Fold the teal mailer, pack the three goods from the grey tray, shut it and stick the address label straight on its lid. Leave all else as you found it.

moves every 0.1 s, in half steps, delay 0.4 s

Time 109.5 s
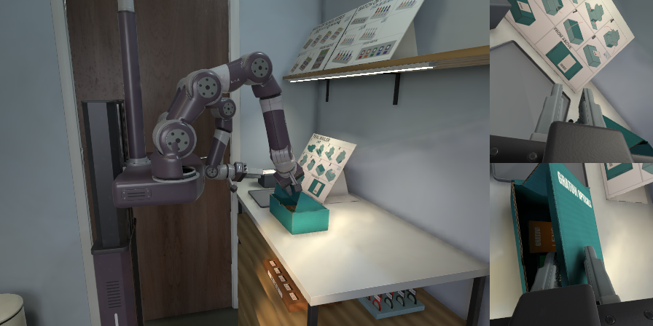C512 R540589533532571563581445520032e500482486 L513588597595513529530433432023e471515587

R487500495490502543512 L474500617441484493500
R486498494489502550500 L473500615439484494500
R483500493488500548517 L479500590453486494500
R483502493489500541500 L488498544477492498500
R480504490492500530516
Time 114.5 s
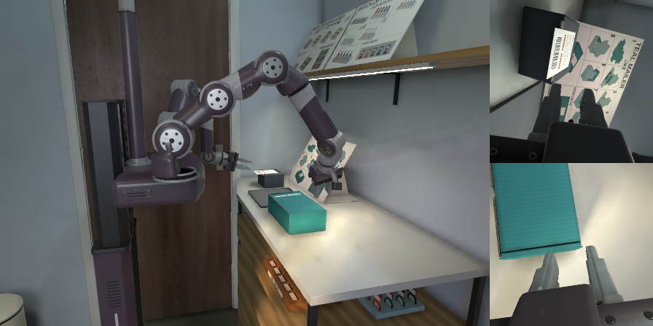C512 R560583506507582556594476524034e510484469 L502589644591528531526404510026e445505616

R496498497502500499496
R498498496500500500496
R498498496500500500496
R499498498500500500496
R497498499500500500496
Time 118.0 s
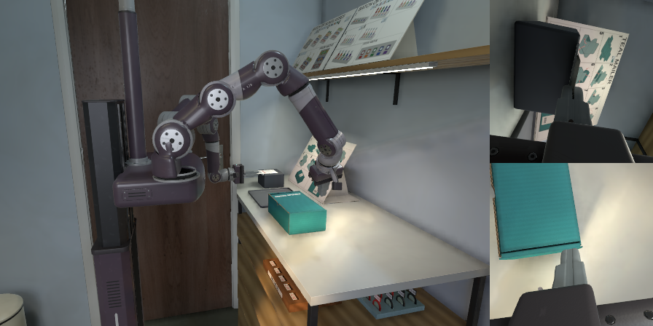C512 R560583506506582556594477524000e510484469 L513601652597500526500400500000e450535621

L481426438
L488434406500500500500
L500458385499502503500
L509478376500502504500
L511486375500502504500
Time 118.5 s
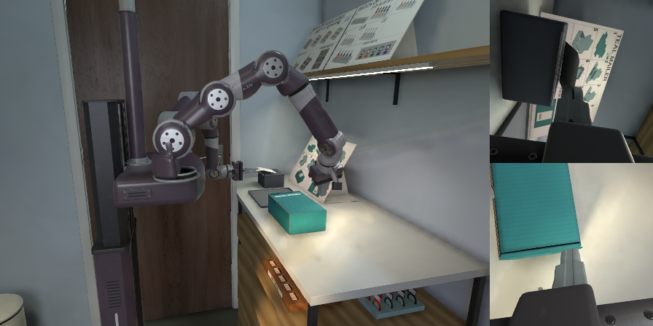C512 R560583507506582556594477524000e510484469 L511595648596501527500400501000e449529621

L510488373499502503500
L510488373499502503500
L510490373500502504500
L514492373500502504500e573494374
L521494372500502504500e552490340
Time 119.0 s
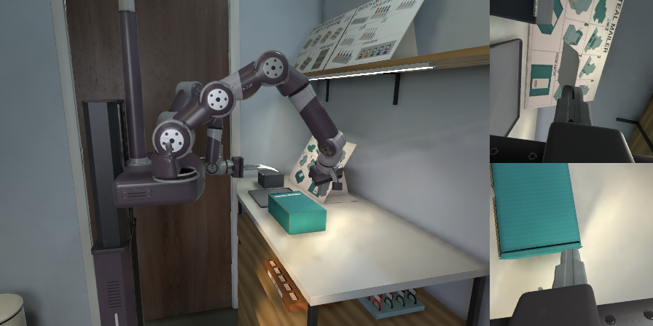C512 R560583506506582556594477524000e510484469 L512586618596505527504400502000e457516610

Re500504500 L524498375e530488323
L528500378499500503500e523490327
L531502381500500504500e513488334
L534506382498500505500e497488351
L534506382498500505500
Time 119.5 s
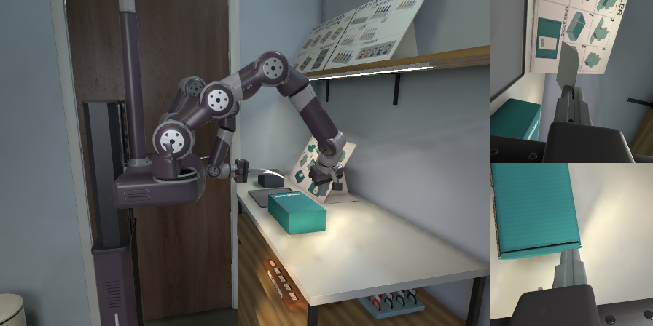C512 R560583506506582556594477524000e510484469 L518584586596509526509400503000e475513581

L531504381498500505500
L531502381498500505500
L533504380498500505500
L532504387499502507500
L520502426
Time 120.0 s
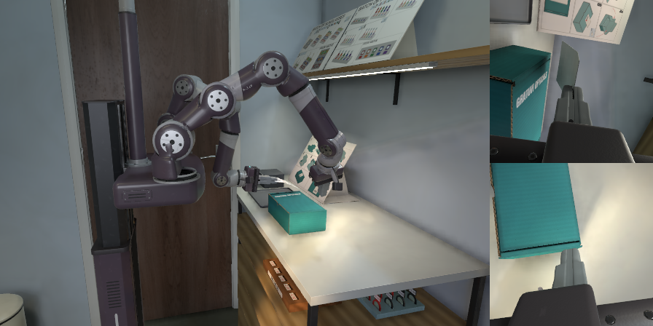C512 R560583506506582556594477524000e510484469 L527586554596513526512401504000e477511540

L507500472
hold
hold
hold
hold
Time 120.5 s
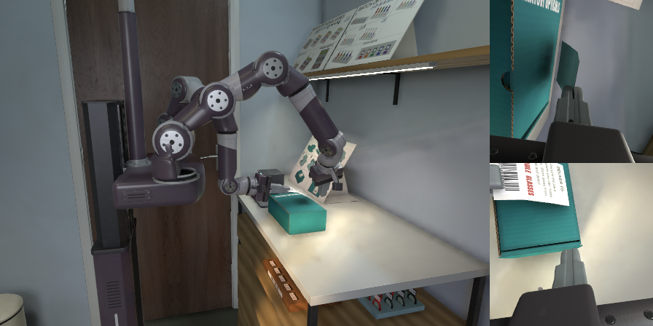C512 R560583506506582556594477524000e510484469 L535587528595517526517402505000e471509520

L496498502
L497498504
L497498504
hold
hold
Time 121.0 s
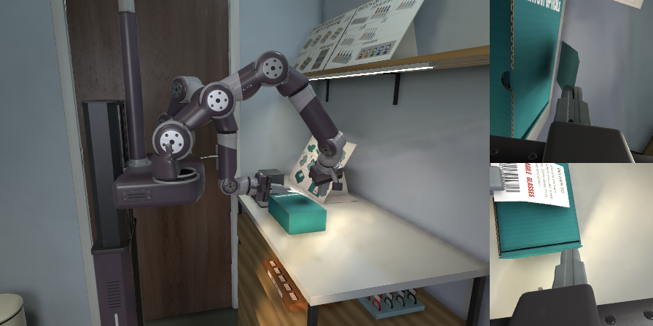C512 R560583506506582556594477524000e510484469 L535587529595518526517402505000e471509520

R489504541499500503500 L496514502
R482510582498502505500 L496528502
R482514600497502508500 L497536504
R482518600498502510500 L497536504
R481532589498502510500 L498528501
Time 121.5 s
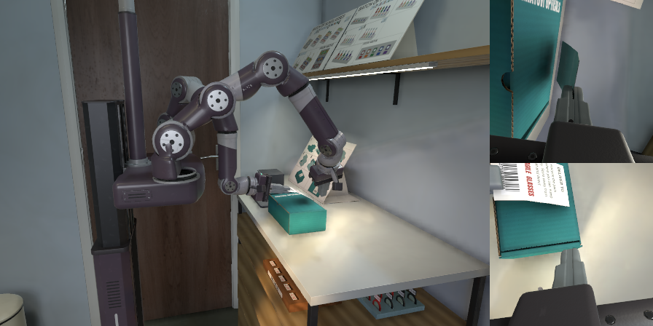C512 R559583509506582556594477524000e510484471 L535588529595518526517402505000e472510520

R484544572499500507500 L497520499500500500500
R490548543500500504500
R494546514
R498534501
R499520498
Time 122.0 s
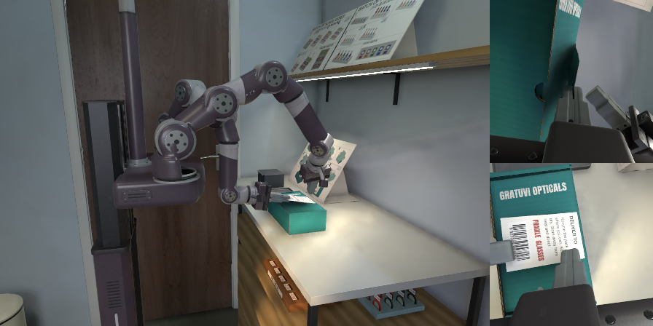C512 R555589531500584554596485523000e510488484 L535596529595517526517402505000e473517519

R497510499
L498498501500500500514
L498496501
L498492501
hold
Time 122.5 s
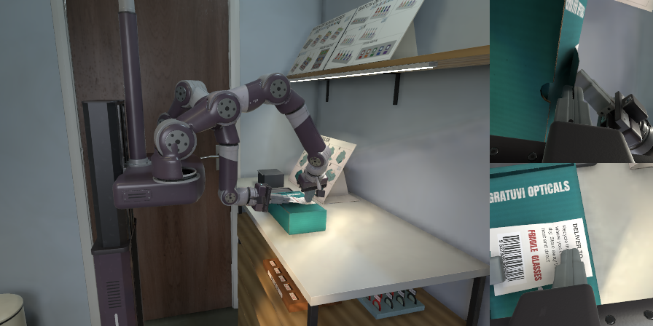C512 R554598534499584555596486523000e513496488 L535597529595517526517402505000e473519518

L496496500
L483496497
L471494494
L465492492
L465488497500502500504
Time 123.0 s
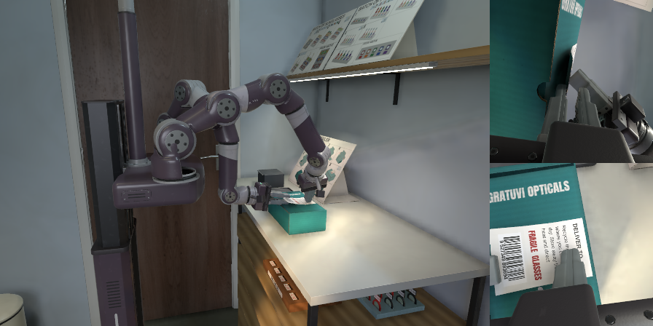C512 R554598534499584555596486523000e513497488 L535596529595518526517402505014e473518519

R496498500 L470470521500508504500
R494486501498500501517 L479450548500514509504
R481466498498500505500 L485444565501518511500
R466450494498500510530 L487448570501520511505
R446462490497500512500 L489454574499518512500
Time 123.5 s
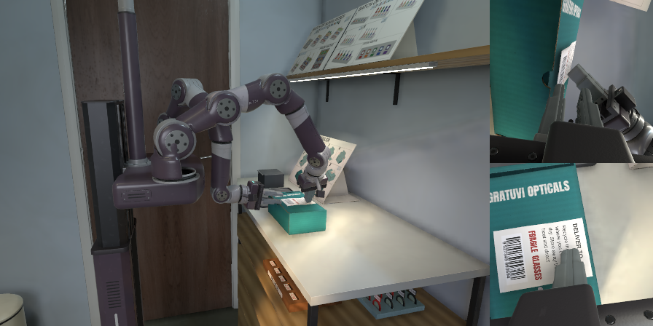C512 R554598534499584555596486523000e513497488 L527594528595518524518402504018e469516516

R437484488497500512500 L493460577499518512504
R446520488497500512500 L496468580499520512500
R465544492497500512500 L500472582498520510504
R480546496 L502474583499520512500
R492532497 L501474581501520511505
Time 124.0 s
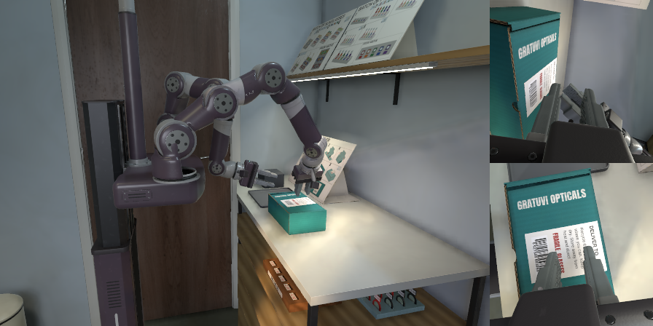C512 R546591533494584553597493522030e509489487 L524581545595529508529404501031e470498536

R496516497 L499472580501520511500
L496474575501518511500
L499484549
R497506499 L502494517499504503500
R497498499499500503500
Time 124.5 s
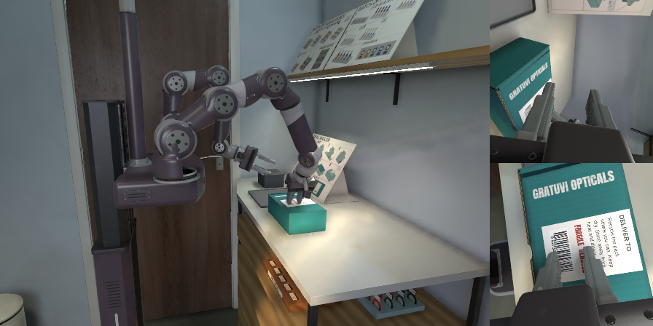C512 R540599531488584552597499523030e511492488 L523573569591539489539408494040e464482573

R496488497
R495474498
R495460494499500498507
R494436478501500493500
R500416458503500488508
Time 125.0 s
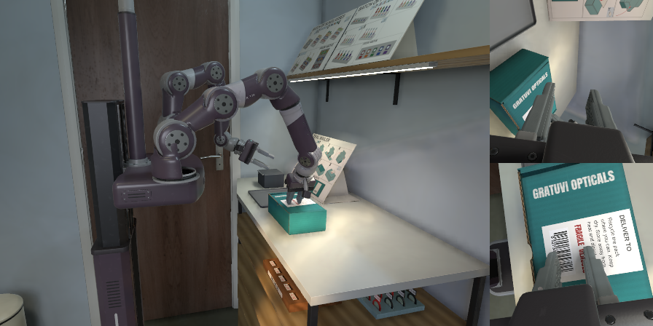C512 R540599531488585552597500523030e511492488 L523572576589542484542409493040e460479579

R504418434503498488500
R508428414505498487507
R509438407504500485500
R510444411502500486500
R506466444
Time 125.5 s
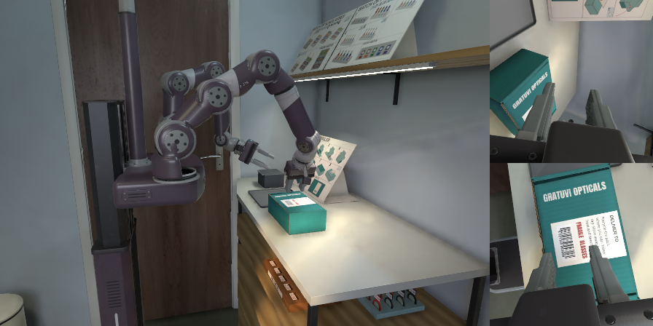C512 R540584525494585553597493522043e505481483 L523571576589542484541409493040e460479579

R501488479
hold
hold
hold
hold
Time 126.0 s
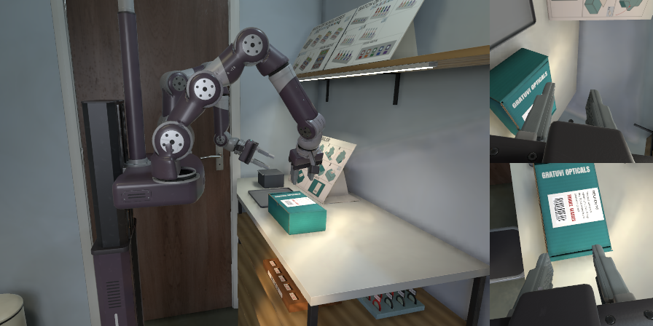C512 R542571506502583555596483522050e497470469 L523571575589542485541409492040e460479579

hold
hold
hold
hold
hold
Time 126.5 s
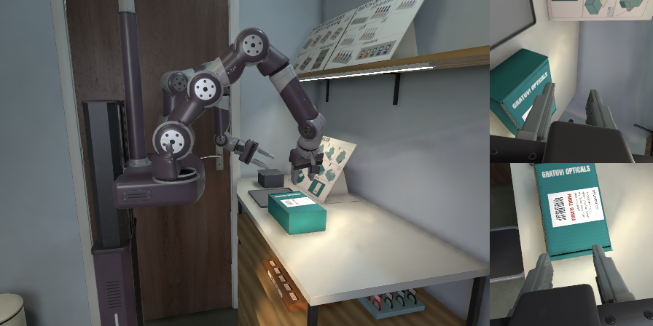C512 R542571506502584555596483522050e497470469 L523571575589542485542409493040e460479578

hold
hold
hold
hold
hold
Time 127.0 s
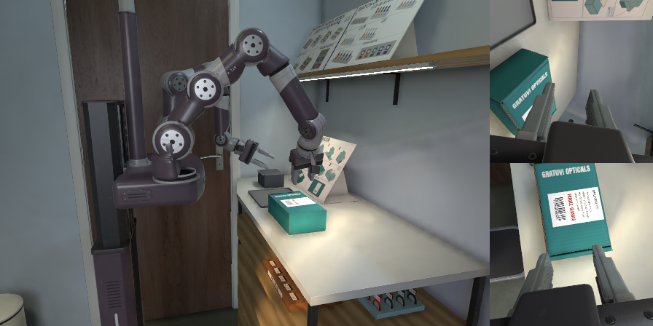C512 R542571506501584555596484522050e497470469 L523571575589542485542409493040e460479578

hold
hold
hold
hold
hold
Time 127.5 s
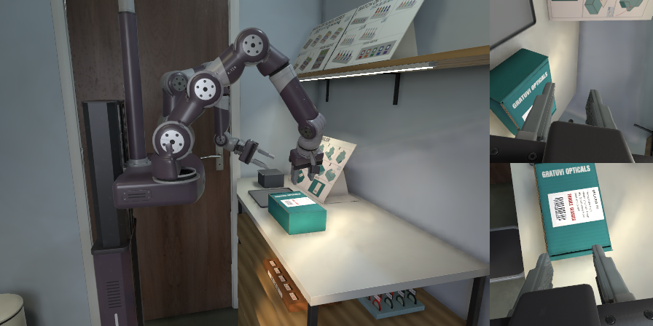C512 R542571506502584555596484522050e497470469 L523571575589542485542409493040e460479578

done
